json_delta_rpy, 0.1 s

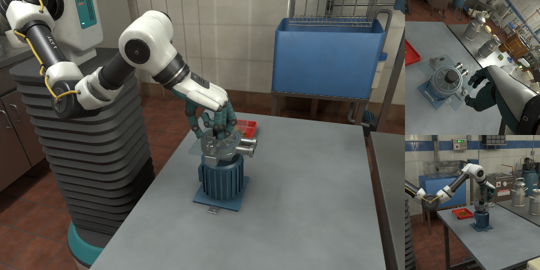R 595 -375 222, 0 0 -100, 96 27 0, 28, tips 15 25 124, 24 68 126, 6 68 125, -10 40 66, -22 39 60. Base. Camera 754 -887 552, -28 80 -53, 96 29 -6

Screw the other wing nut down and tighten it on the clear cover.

{"arm": {"position": {"x": -0.3, "y": 0.2, "z": -1.9}, "rotation": {"roll": 0.0, "pitch": -0.1, "yaw": -5.5}}}
